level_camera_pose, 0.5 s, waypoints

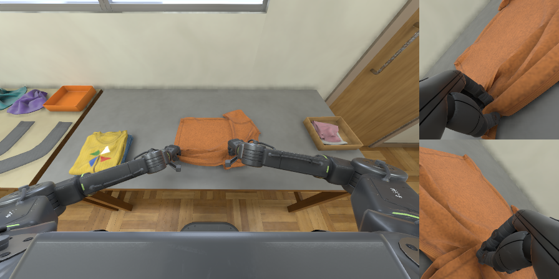R 99 557 319, -1 100 6, -26 -7 96, 0, tips 12 36 105, 18 37 104, 3 42 107, -10 38 103, -23 40 92. L -157 608 322, 1 100 7, -21 7 -98, 0, tips 14 -36 103, 18 -49 106, 3 -48 105, -11 -43 103, -23 -44 92. Base. Head 0 54. Camera 1402, 0 81 58, 100 0 0
R525639330499600506474493596000t500500500i500500500m500500500r500500500l500500500 L461652331501600507479507402000t500500500i500500500m500500500r500500500l500500500 B500500500 E500500

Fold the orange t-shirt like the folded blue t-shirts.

R525638329498600506473493596000t503519491i498492496m501492496 L461652330501600507479507402000t500488495i499511496m500504498r500499500l500499500
